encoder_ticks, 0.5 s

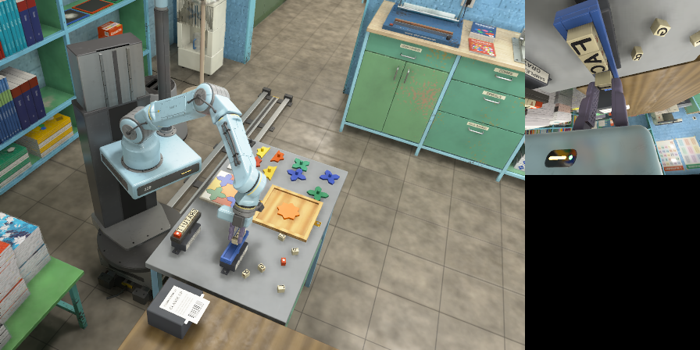R joints -24 49 -40 74 -1 60 38, 713 -19 99, 21 -30 -93, 89 46 6, 20. Torso joints 418. Base. Camera 1369 -629 1140, -53 54 -65, 64 76 11
1773,2609,1597,2889,2037,2733,2484,20,418,0,0,2048

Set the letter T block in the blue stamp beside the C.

1766,2611,1598,2902,2043,2718,2492,12,418,0,0,2048
